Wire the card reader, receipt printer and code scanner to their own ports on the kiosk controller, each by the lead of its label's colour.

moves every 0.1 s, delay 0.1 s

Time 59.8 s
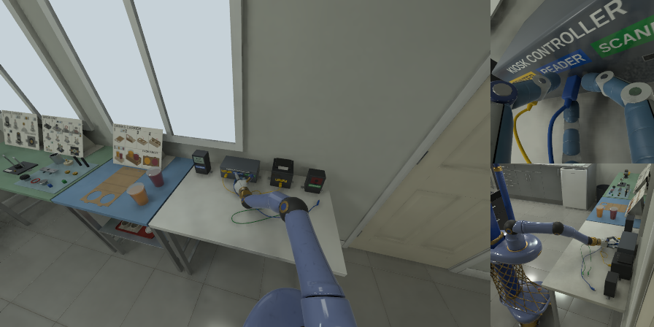C538 R487685445473524593537592487026t500478646i517510647m481510647e542620335

R500499495496500499500t500501500
R501498493496500499500t500501500
R503497489496500499500
R506495485496500499500
R508493481496500499500
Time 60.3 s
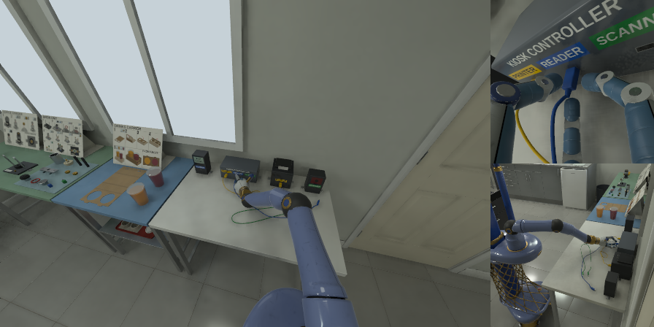C538 R488684440473531591539590480023t500480647i517510647m483510647e544614335

R510491480496500499500
R507493487
hold
hold
hold
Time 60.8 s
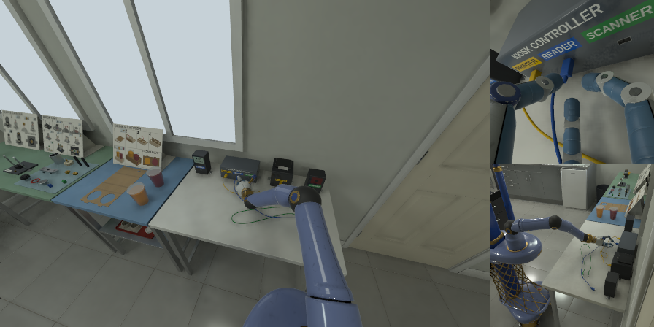C538 R491682434474535590539589477023t500480647i517510647m483510647e548604333

R500491491499500499500
R499482483497500499500
R498476479495500499500
R495474480494500498500e492460487
R493475483493500498500
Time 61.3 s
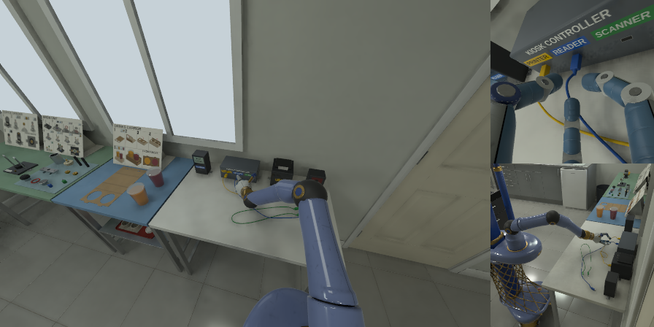C538 R490673426474541588541586472023t500480647i517510647m483510647e548591329

R493479487493500498500
R496488493
hold
hold
hold
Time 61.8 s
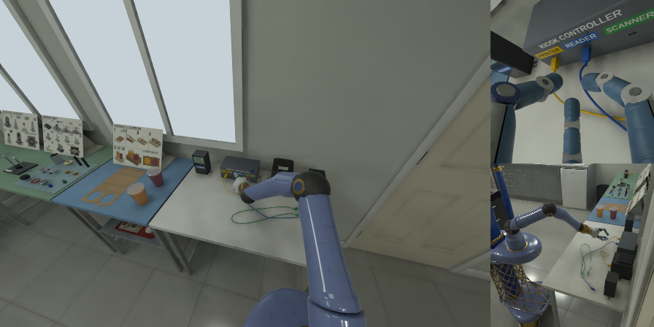C538 R488668422475547585543584466023t500480647i517510647m483510647e545583326

hold
B500504500
B500511500
B500518500
B501525501
B501532501
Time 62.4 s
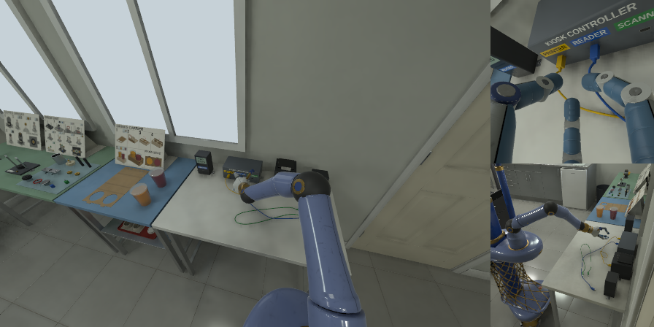C538 R489668422475547585543584466023t500480647i517510647m483510647e546583326

B501539501
R499500500 B500544501
B501547500
B501549500
B501551501
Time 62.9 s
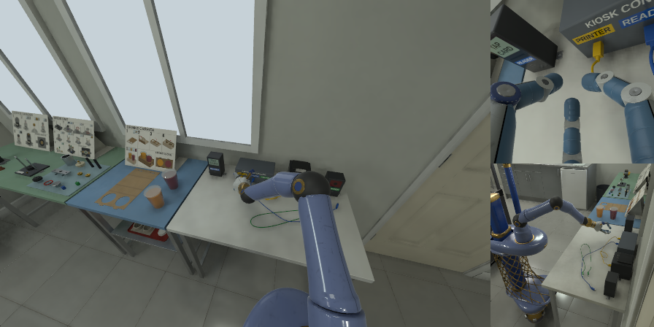C538 R489668423475547585543584466023t500480647i517510647m483510647e547583325

B501551501
B501550501
B500546501
B500543501
B501538501
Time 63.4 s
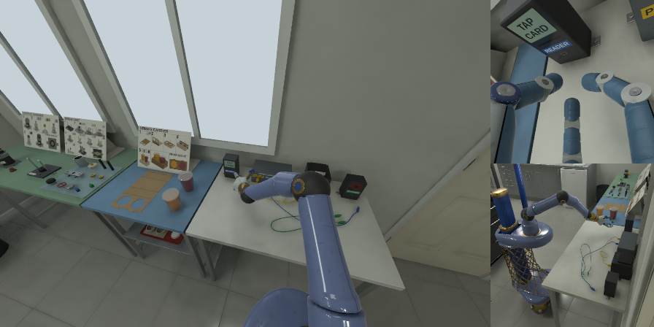C538 R489668422475547585543584466023t500480647i517510647m483510647e547583325

B501532500
B500526500
B500518501
B500510501
hold
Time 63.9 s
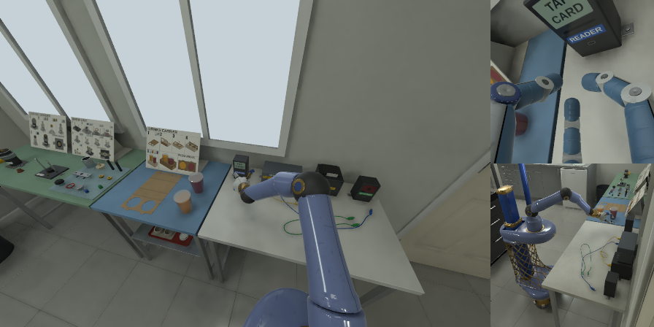C538 R489668422475547585543584466023t500480647i517510647m483510647e546583326

hold
hold
hold
R512499497500500498500t500501500
R525499493501501496500
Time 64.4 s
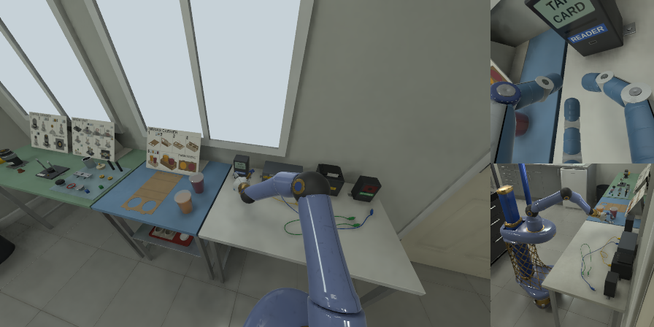C538 R489668422475547585543584466023t500480647i517510647m483510647e545583326

R536500490501502493500
R543501488501502490500
R547500487501503488500
R550501487501503487500
R550501487500503486500
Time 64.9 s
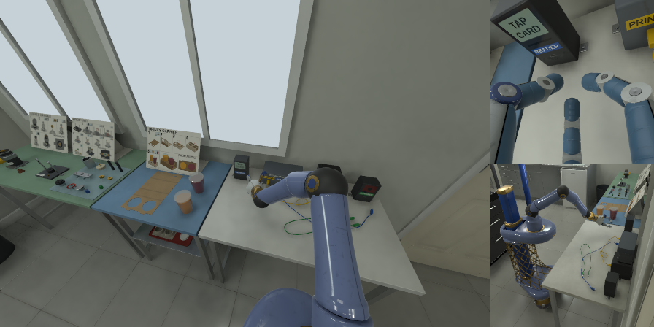C538 R511668417486548587555577467023t500481647i517510647m483510647e552576322

R550501487499503486500e503486490
R550501487499504486500e502487490
R549502488498504486500e503490492
R550502487498503486500e504491492
R550502487497503487500
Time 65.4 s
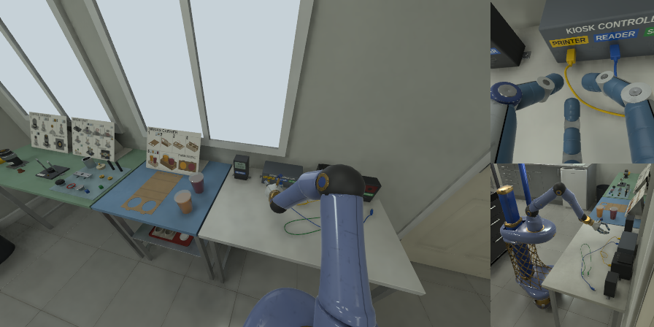C538 R539669410504550586571560462023t500481647i517510647m483510647e555570317

R549502487497503487500
R550502488496503486500
R550502488496503486500
R549502487495503487500
R550502487495503488500
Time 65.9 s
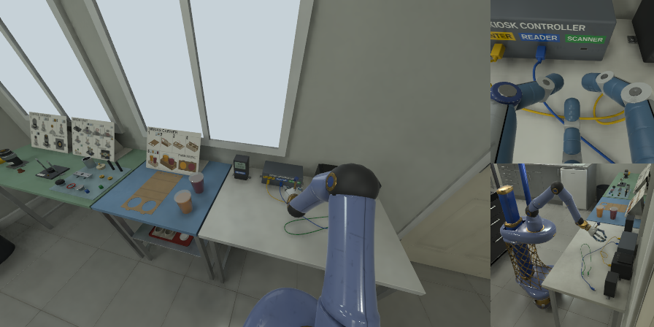C538 R566670403520552583581538456023t500481647i517510647m483510647e559566313

R550503487495503488500
R550503487494503488500
R550503487493503488500e502501501
R549503488493503488500
R548503488493502488500
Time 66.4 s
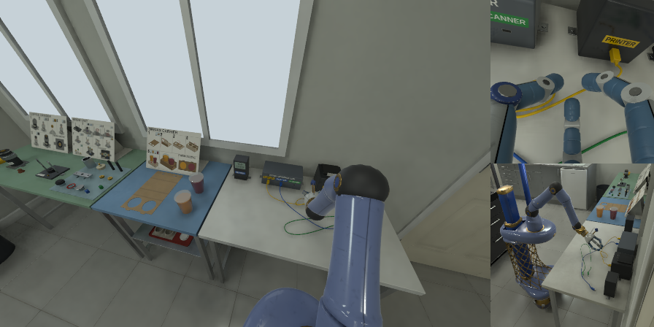C538 R594672397536554576585515450023t500481647i517510647m483510647e563566312

R550504487492502489500
R549504487492503490500
R550505487491503490500
R550505488491502490500
R550505487491502491500
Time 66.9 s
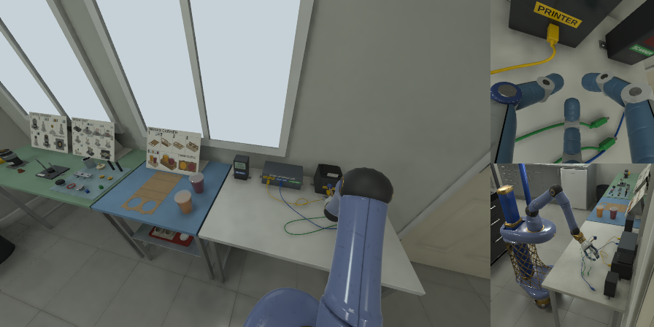C538 R621674390549557566584490446023t500481647i517510647m483510647e567569313

R548505487491502491500
R549507487491502492500e508515508
R549508488491502492500
R548510488491502493500
R545511488492501494500
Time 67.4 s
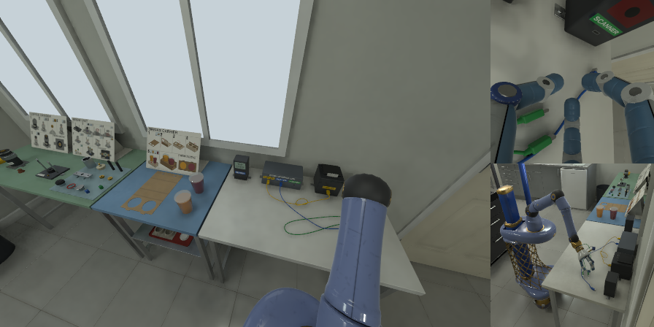C538 R648678383560558555579468448023t500481647i517510647m483510647e573576317

R537514490494501496500
R526516493496501497500
R513511496
hold
hold
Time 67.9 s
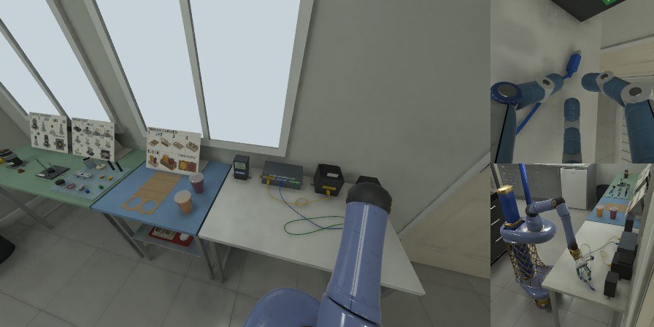C538 R663685379564559549576459450023t500481647i517510647m483510647e580586319

hold
hold
hold
R511501507
R520503514500499500500
R521507515499499501500
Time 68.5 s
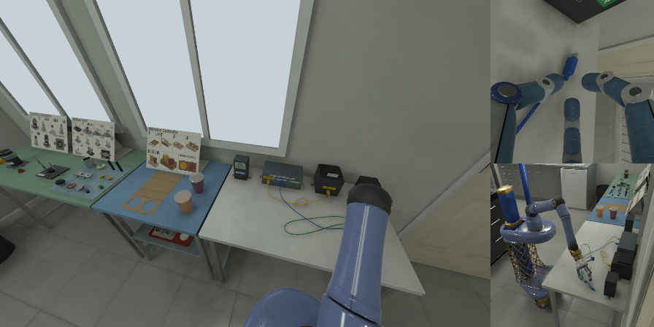C538 R666685382564559549576459449023t500481647i517510647m483510647e581587319

R517508512
R512509509
R509511506
R505510503
R503508502
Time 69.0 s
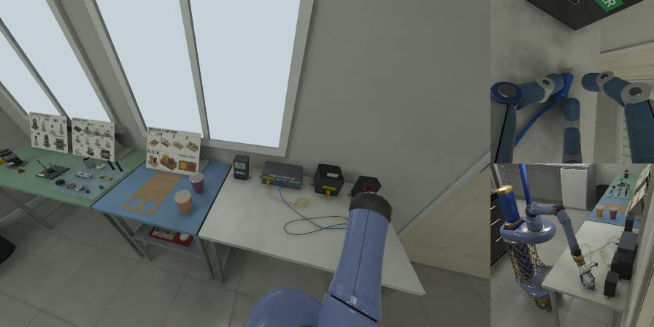C538 R674690387563560549577460450023t500481647i517510647m483510647e587597320

hold
R500501501
hold
hold
R500502500t500503500i498498500m502499500
R499503500t500505500i496497500m504498500
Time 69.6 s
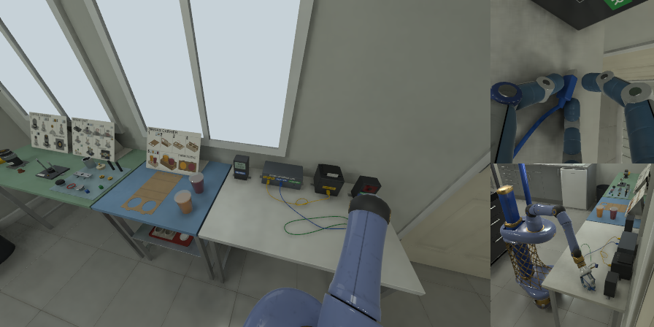C538 R674691388563559549577460450022t500481647i517510647m483510647e588599320

hold
R500502499t500501500i498499500
Rt500510495i487493493m512492493
Rt500516491i480489487m519488487
Rt500513493i484491490m515490490
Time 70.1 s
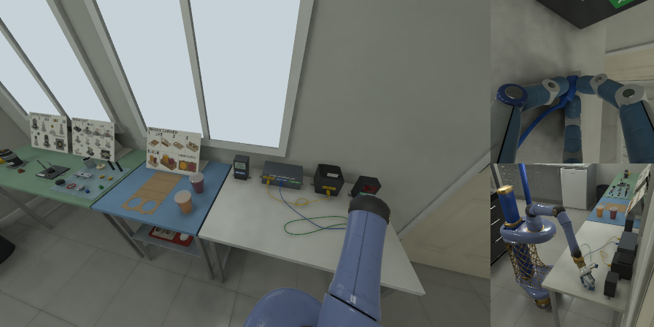C538 R674692387563560549577460450008t500488645i509505644m489507645e588599320

Rt500509496i491495495m511492494
R500501500t500506498i494496496m508493496
Rt500521489i503502500m518488487
Ri505503500
Rt500520489i505503499
